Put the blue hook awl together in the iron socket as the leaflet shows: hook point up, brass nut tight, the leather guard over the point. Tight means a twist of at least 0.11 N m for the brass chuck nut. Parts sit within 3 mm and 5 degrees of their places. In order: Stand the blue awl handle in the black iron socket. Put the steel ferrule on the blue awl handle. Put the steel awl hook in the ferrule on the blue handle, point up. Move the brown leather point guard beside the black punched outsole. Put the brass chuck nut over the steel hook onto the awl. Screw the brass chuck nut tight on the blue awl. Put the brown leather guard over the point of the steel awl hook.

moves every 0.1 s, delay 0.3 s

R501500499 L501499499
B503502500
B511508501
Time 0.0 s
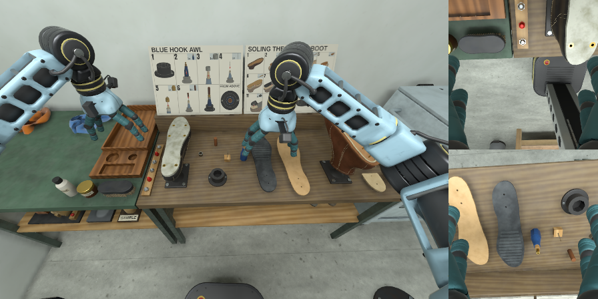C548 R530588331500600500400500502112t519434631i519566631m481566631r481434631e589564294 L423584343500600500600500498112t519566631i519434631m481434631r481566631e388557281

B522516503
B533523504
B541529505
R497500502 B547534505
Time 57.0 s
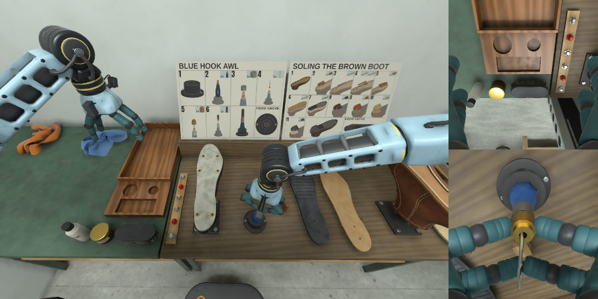C548 R528632309500600500410500543012t519486608i519514608m481506603r481494603e594541291 L423584343500600500600500498112t519566631i519434631m481434631r481566631e388557281

R503500488500571500500t500505497i500492496m500501501r500499501e505500497
R501500488500571500500t500504498i500493496m500502501r500499501e504503498
R498500488500571500500i500494496r500498501e501504500
R496500489500571500500e498504502
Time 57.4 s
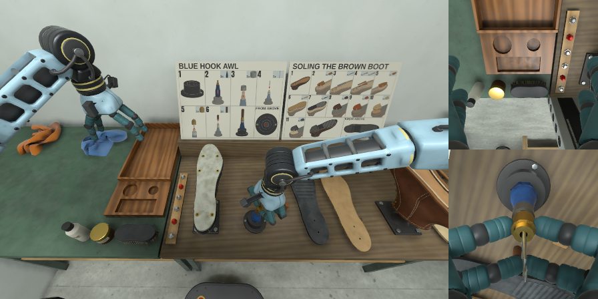C548 R530632306500600500465500594012t519486609i519515609m481507605r481493605e596541290 L423584343500600500600500498112t519566631i519434631m481434631r481566631e388557281

R494500490500571500500
R492500492500571500500
R491500493500571500500
R490500495500571500500e494505505
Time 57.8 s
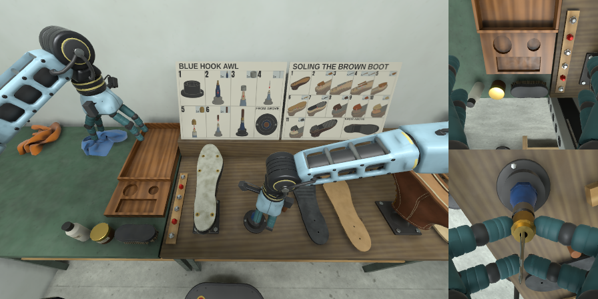C548 R530632302500600500547500588013t519486609i519515609m481508606r481491606e597542289 L423584343500600500600500498112t519566631i519434631m481434631r481566631e388557281

R489500498500571500500e492504506
R489500500500571500500e491506506
R490500502500571500500e491505506
R491500504500571500500
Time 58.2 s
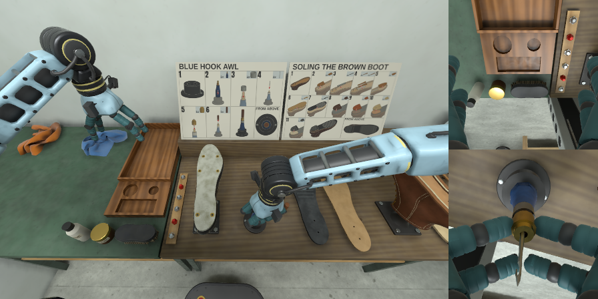C548 R527632300500600500597500524013t519486609i519515609m481508606r481491606e596544291 L423584343500600500600500498112t519566631i519434631m481434631r481566631e388557281

R492500506500571500500
R494500508501571500500
R496500509501571500500
R498500510500571500500e499506501
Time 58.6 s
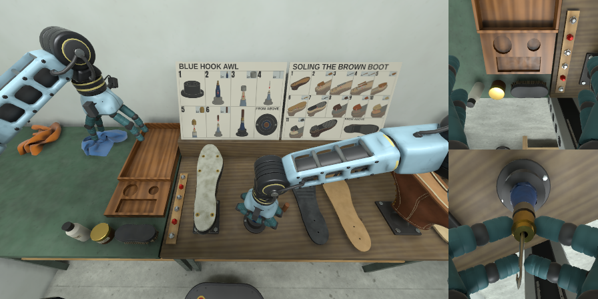C548 R523632301500600500583499444013t519486609i519515609m481508606r481491606e593546293 L423585343500600500600500498112t519566631i519434631m481434631r481566631e388557281

R500500510500570500500e498504501
R503500510500570500500e500503500
R505500510501571500500e505503498
R507500508501571500500e506504497
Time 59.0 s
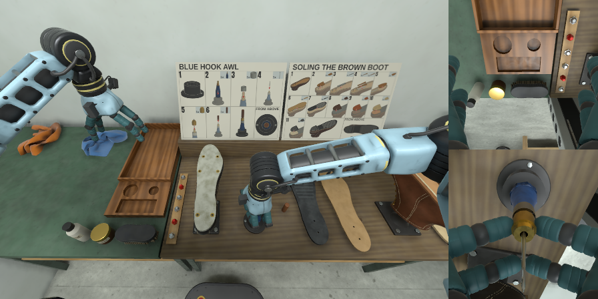C548 R521632305500600500503500400013t519486609i519515609m481508606r481491606e591549293 L423584343500600500600500498112t519566631i519434631m481434631r481566631e388557281

R509500507500571500500e507505496
R510500505500571500500e509505495
R511500503500567500500e508505495
R508500501500547500500e507501496
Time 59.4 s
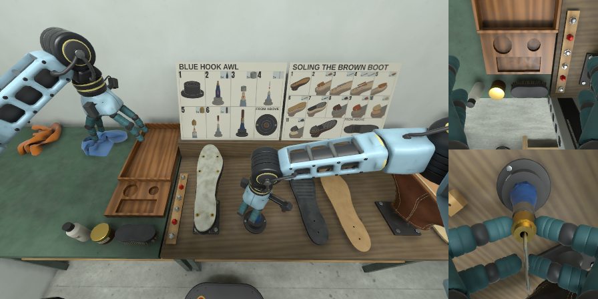C548 R523632308500600500427500431013t519486609i519515609m481508606r481491606e593550293 L423584343500600500600500498112t519566631i519434631m481434631r481566631e388557281

R504500500500525500500e504502498
R502500499e502502499
Re500501500
hold
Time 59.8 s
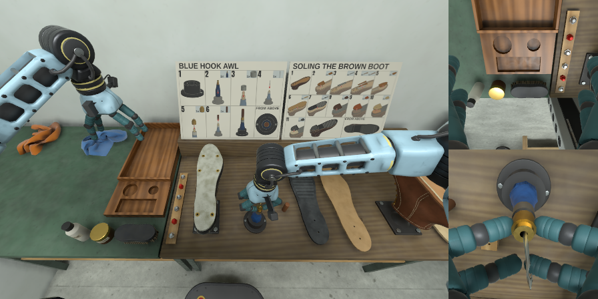C548 R526632309500600500400500491013t519486609i519515609m481508606r481491606e595551291 L423584343500600500600500498112t519566631i519434631m481434631r481566631e388557281

hold
Rt500503498i500495497
Rt500501499i500498499
Rt500499500i500501500m500501500r500499500
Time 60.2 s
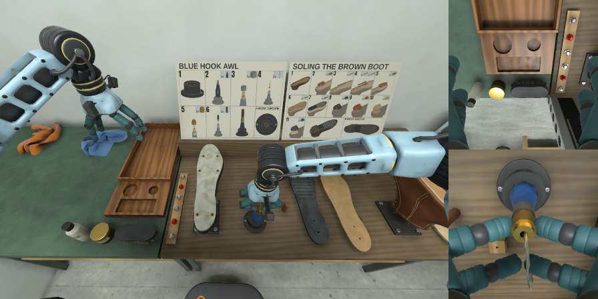C548 R526632309500600500400500498013t519486609i519515609m481508606r481491606e596551291 L423584343500600500600500498112t519566631i519434631m481434631r481566631e388557281

Rt500497500i500503500m500503500r500497500
Rt500495500i500505500m500506500r500494500
Rt500493500i500507500m500510502r500491502
Rt500496500i500504500r500492502
Ri500501500m500507502r500494502
R499500499501496500500m500504502
R496499498501475501500r500498501
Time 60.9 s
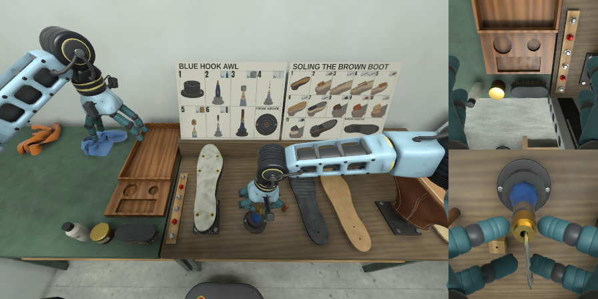C548 R526632309500600499400500498023t519481609i519520609m481513606r481486606e596551291 L423584343500600500600500498112t519566631i519434631m481434631r481566631e388557281

R493499497500451501500
R491499495500434500500e492497505
R491499493500427500500e489495506
R492499491500425500500e491494505
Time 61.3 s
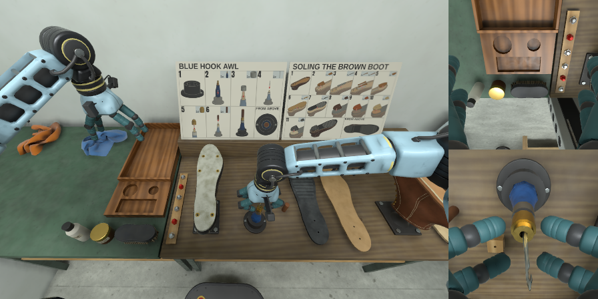C548 R526632309500600500400500490026t519479609i519521609m481520609r481480608e595551291 L423584343500600500600500498112t519566631i519434631m481434631r481566631e388557281

R494499490500425500500e492494504
R497500488500425500500
R499500487501425500500
R502499487501425500500
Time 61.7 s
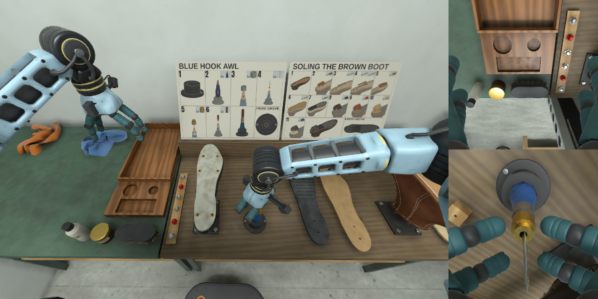C548 R523632307500600500439500421026t519479609i519521609m481520609r481480609e593549293 L423584343500600500600500498112t519566631i519434631m481434631r481566631e388557281

R504499488500425500500e501494499
R507500489500425500500e504493497
R509500491500425500500e506493496
R510500493500425500500e508495495
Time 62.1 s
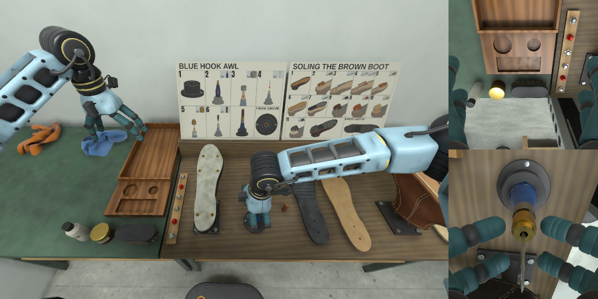C548 R522632303500600500534500406026t519479609i519521609m481520609r481480609e592547293 L423584343500600500600500498112t519566631i519434631m481434631r481566631e388557281

R511499495500425500500e507493495
R512500497500425500500e506493495
R513500499500425500500
R512500502500425500500
